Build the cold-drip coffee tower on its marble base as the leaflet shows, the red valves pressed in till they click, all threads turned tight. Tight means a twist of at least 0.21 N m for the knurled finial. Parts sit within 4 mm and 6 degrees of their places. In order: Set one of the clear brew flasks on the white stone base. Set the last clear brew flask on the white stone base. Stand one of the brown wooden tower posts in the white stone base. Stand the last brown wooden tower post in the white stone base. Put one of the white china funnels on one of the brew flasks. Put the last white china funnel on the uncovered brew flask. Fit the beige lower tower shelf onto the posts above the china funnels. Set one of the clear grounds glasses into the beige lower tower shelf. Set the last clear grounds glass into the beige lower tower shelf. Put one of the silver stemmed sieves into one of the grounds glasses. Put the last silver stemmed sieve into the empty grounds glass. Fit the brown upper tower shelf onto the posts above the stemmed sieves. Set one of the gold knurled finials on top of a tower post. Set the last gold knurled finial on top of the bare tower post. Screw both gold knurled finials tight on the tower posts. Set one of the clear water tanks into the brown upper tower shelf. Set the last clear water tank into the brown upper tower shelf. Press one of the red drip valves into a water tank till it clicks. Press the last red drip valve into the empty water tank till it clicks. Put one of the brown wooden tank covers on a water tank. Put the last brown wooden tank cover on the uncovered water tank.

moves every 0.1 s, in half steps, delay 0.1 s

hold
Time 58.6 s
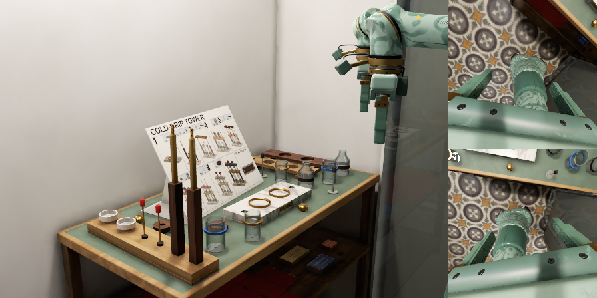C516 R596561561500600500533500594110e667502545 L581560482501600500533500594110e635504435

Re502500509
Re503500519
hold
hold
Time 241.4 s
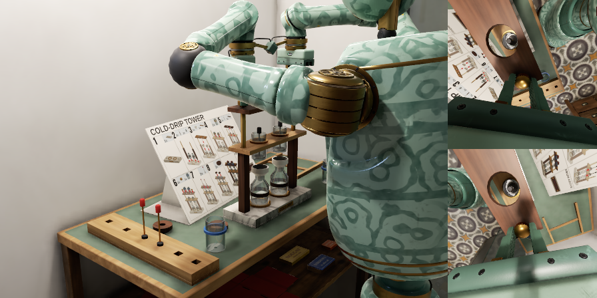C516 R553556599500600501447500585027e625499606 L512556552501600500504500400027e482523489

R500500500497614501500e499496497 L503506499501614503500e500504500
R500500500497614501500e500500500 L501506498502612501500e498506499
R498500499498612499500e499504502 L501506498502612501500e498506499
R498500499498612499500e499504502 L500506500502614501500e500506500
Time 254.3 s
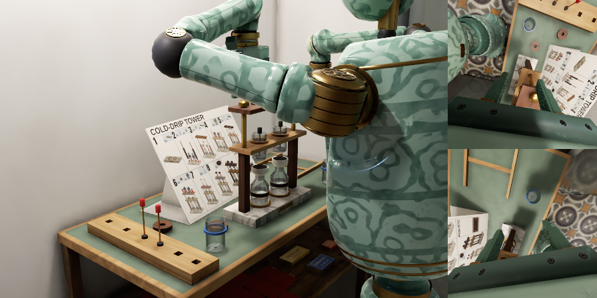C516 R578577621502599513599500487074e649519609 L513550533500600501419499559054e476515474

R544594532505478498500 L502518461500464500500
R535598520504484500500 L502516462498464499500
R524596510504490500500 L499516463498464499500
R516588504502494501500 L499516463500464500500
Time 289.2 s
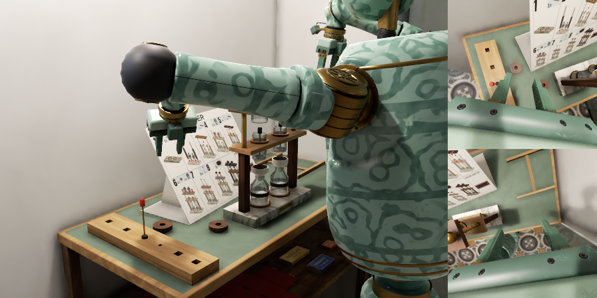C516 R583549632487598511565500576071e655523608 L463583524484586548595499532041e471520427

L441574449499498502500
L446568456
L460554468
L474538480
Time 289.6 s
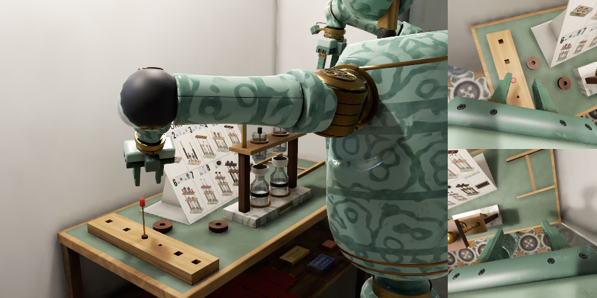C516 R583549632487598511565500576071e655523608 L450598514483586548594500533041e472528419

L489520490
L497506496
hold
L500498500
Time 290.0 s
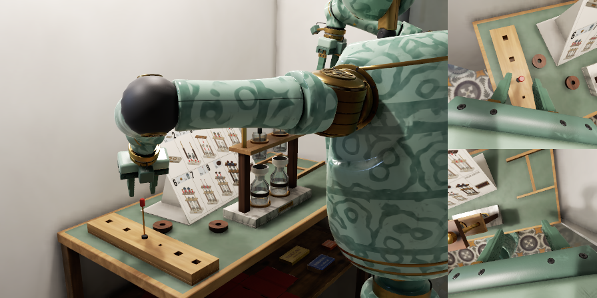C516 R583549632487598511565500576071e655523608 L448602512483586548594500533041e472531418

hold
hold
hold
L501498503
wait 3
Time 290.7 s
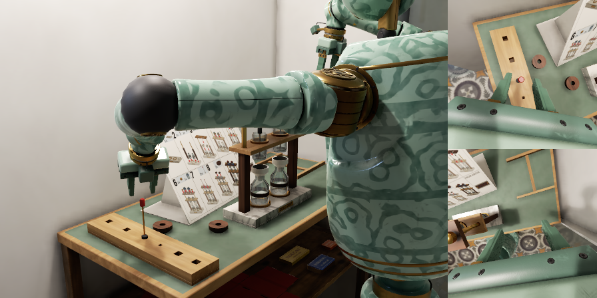C516 R583549632487598511565500576071e655523608 L448602513483586548594500533041e472531419

L500508500498500499500
L499518502
L500530504
L499536506
L499532506
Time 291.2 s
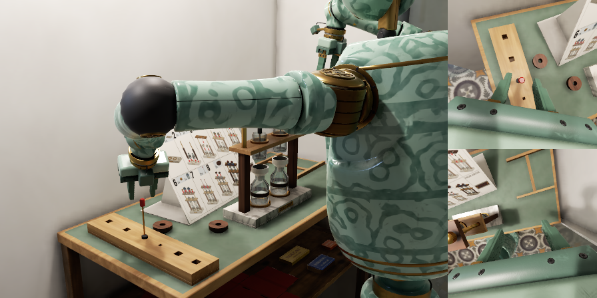C516 R583549632487598511565500576071e655523608 L448606513484587547594500533041e471532421

L500522504
L499512502
L500508500
hold
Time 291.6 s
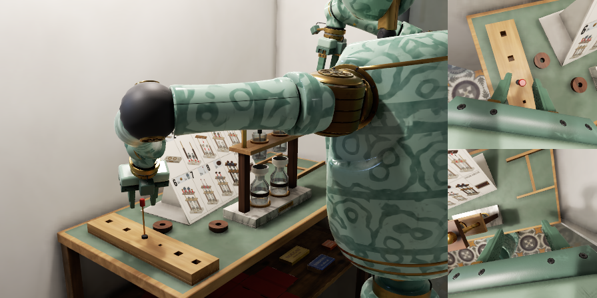C516 R583549632487598511565500576071e655523608 L448611514484587547594500533041e470534423

hold
hold
L500498500498500499460
hold
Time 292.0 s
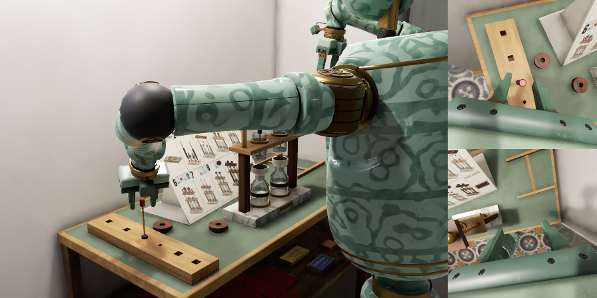C516 R583549632487598511565500576071e655523608 L448612514484587547594500533041e470534423

hold
hold
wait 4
L501490498
L501478498
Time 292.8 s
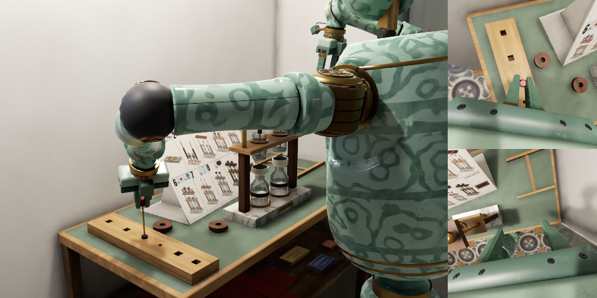C516 R583549632487598511565500576071e655523608 L448612514484587547594500533012e470534424

L502464501
L502452501e503478495
L507436504e505470491
L512420506e506470489
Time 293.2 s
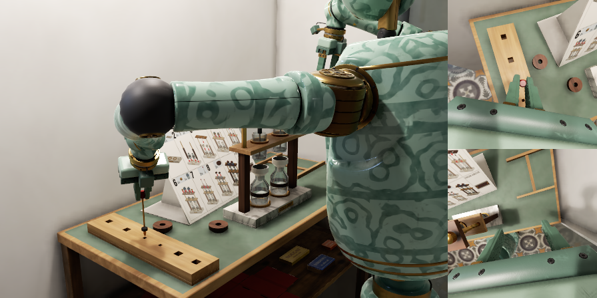C516 R583549632487598511565500576071e655523608 L448605515484587547594500533012e471531422

L519406512e505466494
L524400519500498500500e504460502
L532398526e505452512
L539402529498496499500
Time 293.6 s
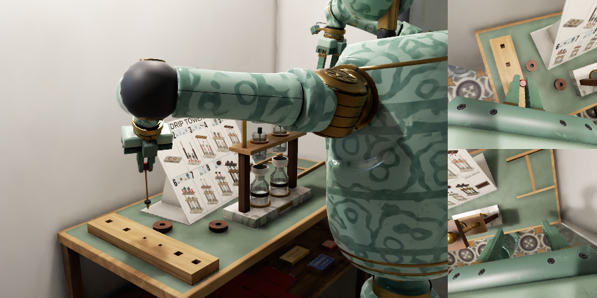C516 R583549632487598511565500576071e655523608 L451586517483587547594500534012e472524421

L545406535498496499500
L549410539498496499500
L556416543498494499500
L562422546497494496500
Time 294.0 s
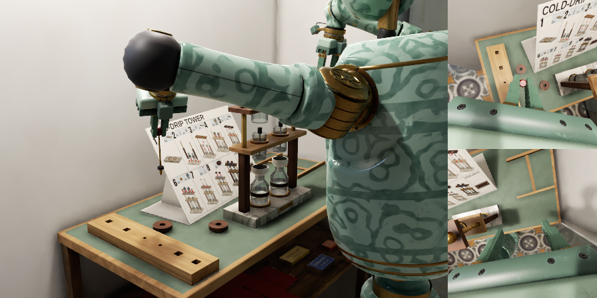C516 R583549632487598511565500576071e655523608 L460566524482587545593500537012e473513426

L564428549497494496500e518432557
L568434551498494499500
L572438553498492499500
L573438554498492499500
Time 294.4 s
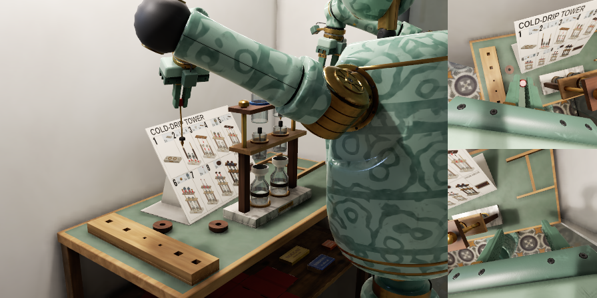C516 R583549632487598511565500576071e655523608 L473551534481588542591500541012e476499438

L573440554498492499500
L573442554499492497500
L573442554499492497500
L576440553500494500500
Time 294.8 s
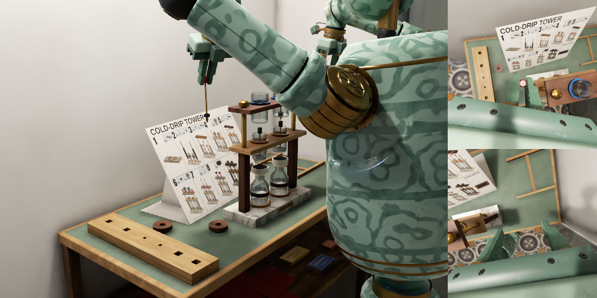C516 R583549632487598511565500576071e655523608 L489539545479589540588500547012e484487452

L577442551500494500500
L578444550502492501500
L577448547503492499500e556474556
L577452543504494502500e545488553
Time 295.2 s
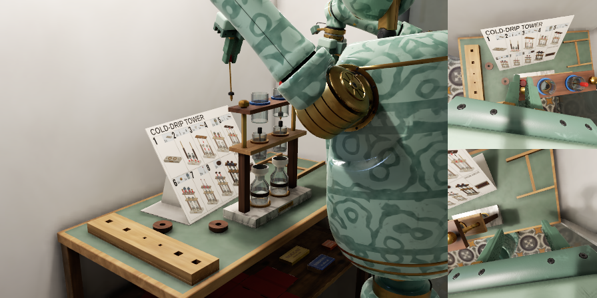C516 R583549632487598511565500576071e655523608 L507525558476589538585500553012e500476469

L569466532505496503500e532496542
L560484523509496505500e529492526
L546510515
L533532510505500503500
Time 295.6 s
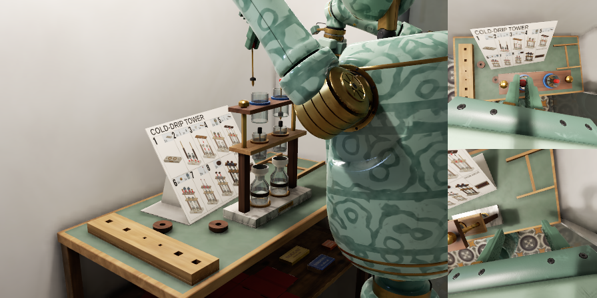C516 R583549632487598511565500576071e655523608 L521520564472587541583500556012e507475476

L517554507
L505564503
L500566500
L501562498
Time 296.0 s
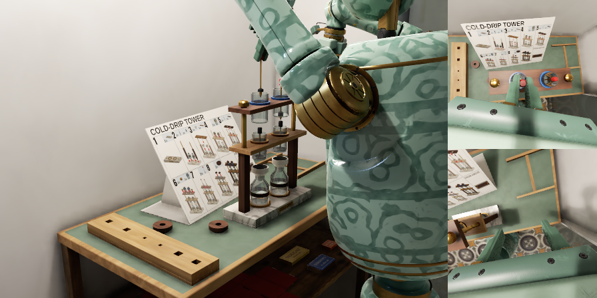C516 R583549632487598511565500576071e655523608 L524530566472586542583500556012e506477478

L501548498
L501532498
L501514498
L501504498
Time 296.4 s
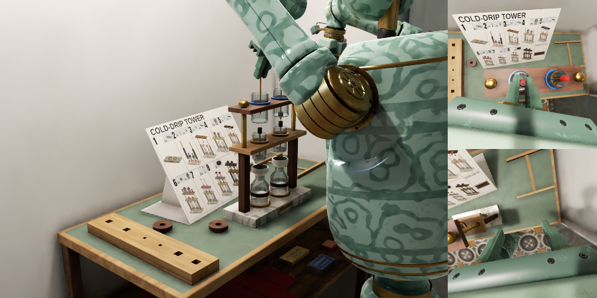C516 R583549632487598511565500576071e655523608 L524540566472586542583500556012e504479480

hold
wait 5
L500500500498500499500
L498502504496500498500
L497508505
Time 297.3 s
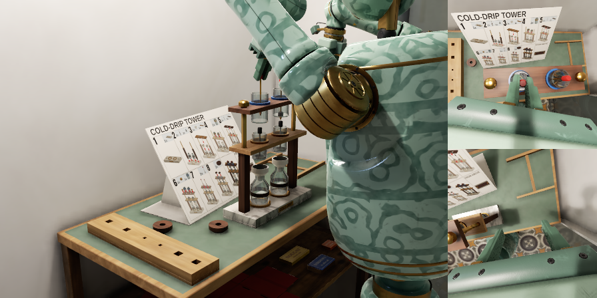C516 R583549632487598511565500576071e655523608 L524541566472587542583500556012e504480480

L496514507498500499500
L498514504
L500512500
L501512498
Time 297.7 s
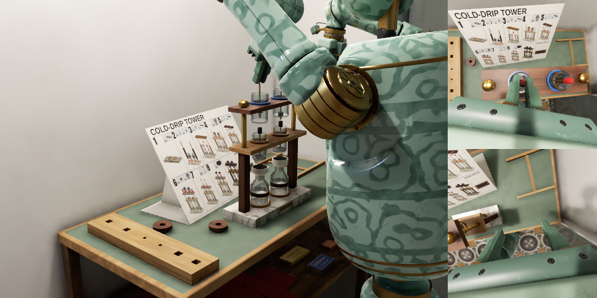C516 R583549632487598511565500576071e655523608 L523543567473588540583500556012e503481482

L499512497
L498510499
L500508500
L501506498
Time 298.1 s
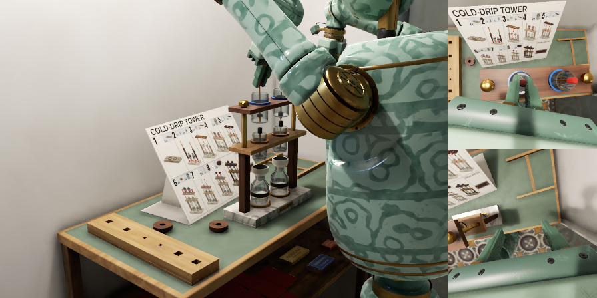C516 R583549632487598511565500576071e655523608 L523546567473587540583500556012e503482483

hold
hold
hold
L500502500
L500506500
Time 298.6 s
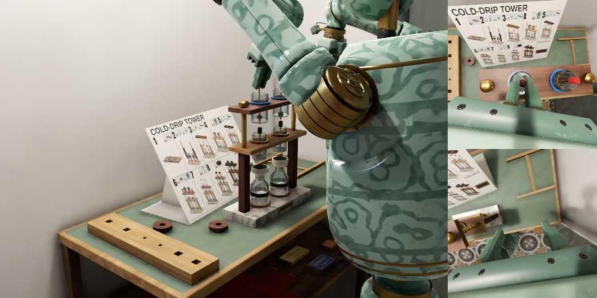C516 R583549632487598511565500576071e655523608 L523547567473587540583500556012e502482483

L501510498
L503514499
L503516499
L500522500498500499500
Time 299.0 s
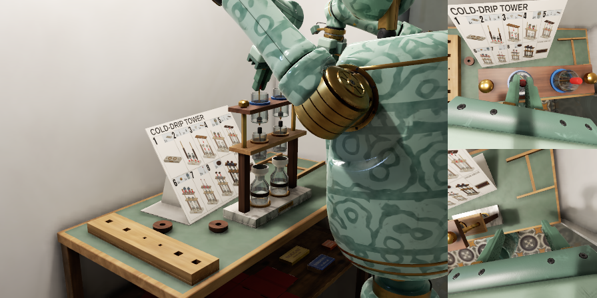C516 R583549631487598511565500576071e655523608 L523548567473587541583500556012e502483484

L500526500
L499528502
L498528499
hold
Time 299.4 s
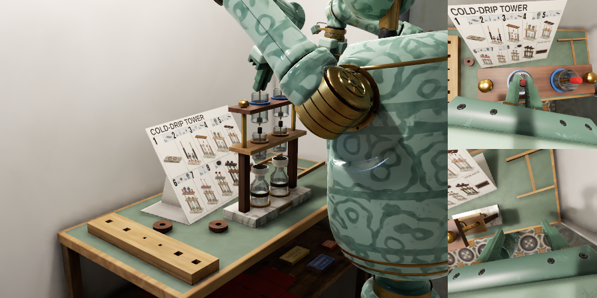C516 R583549631487598511565500576071e655523608 L523548567472587541583500556012e502483484

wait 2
L497518501
L497508501
L500500500
L501490498
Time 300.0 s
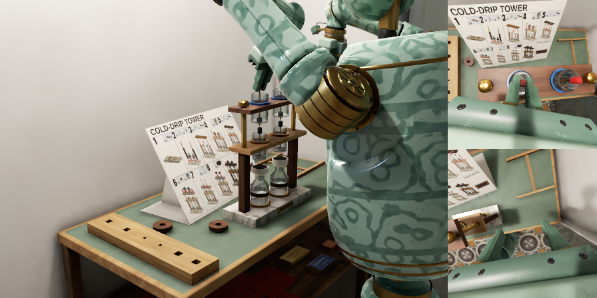C516 R583549632487598511565500576071e655523608 L523548567472587541583500556012e502483484

hold
hold
L500498500
hold
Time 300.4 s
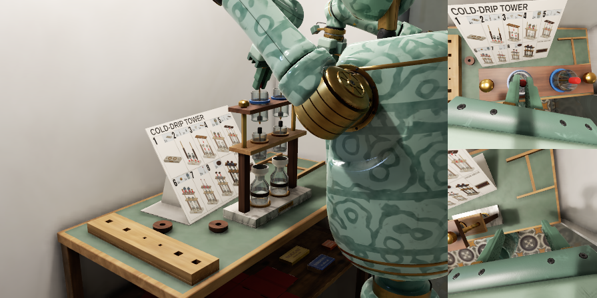C516 R583549632487598511565500576071e655523608 L523547567473588540583500556012e503482483

hold
L501502498
L501504498
L501508498
